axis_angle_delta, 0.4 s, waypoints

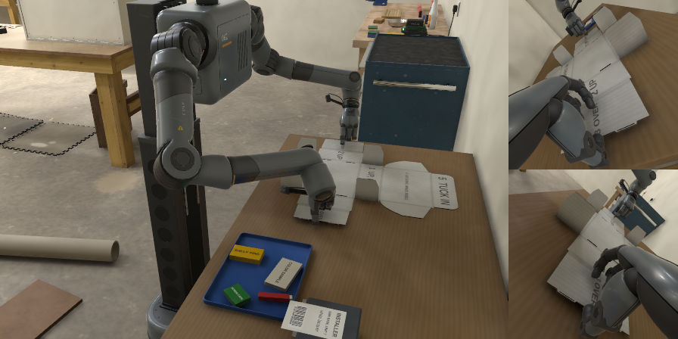R 413 -81 12, -1 12 -99, -7 99 12, 27, tips 17 15 110, 26 74 109, 6 44 75, -13 40 67. L 382 436 13, 3 -12 -99, -24 96 -13, 26, tips 17 -16 109, 26 -74 109, 6 -44 75, -13 -40 67. Base. Camera 660 -1161 741, -34 82 -47, 93 37 -2

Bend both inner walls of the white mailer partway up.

right position: -0.2 3.2 4.0; rotation: 0.61 0.16 -0.78 0.9; gripper: 1.2; thumb: 0.1 0.8 -0.3; index: 0.0 0.0 0.0; middle: 0.0 0.0 -0.1; ring: 0.0 0.0 0.0
left position: 0.2 -3.2 4.0; rotation: -0.99 -0.08 0.11 0.4; gripper: 1.1; thumb: 0.1 -0.6 -0.2; index: 0.0 0.1 0.0; middle: 0.0 0.0 -0.1; ring: 0.0 0.0 0.0
base: 0.0 0.0 0.0
